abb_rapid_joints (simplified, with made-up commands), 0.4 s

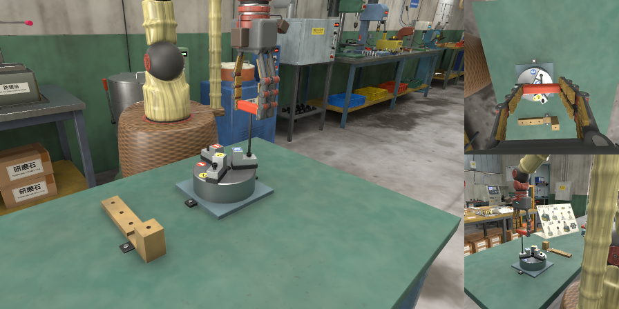R joints -18 -7 28 101 0 57 85, 477 146 214, 1 1 -100, 92 38 1, 79. Torso joints 150. Camera 1087 -90 388, -87 28 -41, 30 96 2
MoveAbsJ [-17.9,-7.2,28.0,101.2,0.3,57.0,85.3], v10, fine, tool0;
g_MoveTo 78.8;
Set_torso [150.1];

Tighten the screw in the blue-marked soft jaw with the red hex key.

MoveAbsJ [-18.2,-6.9,27.9,101.1,-0.3,57.4,140.8], v10, fine, tool0;
g_MoveTo 69.7;
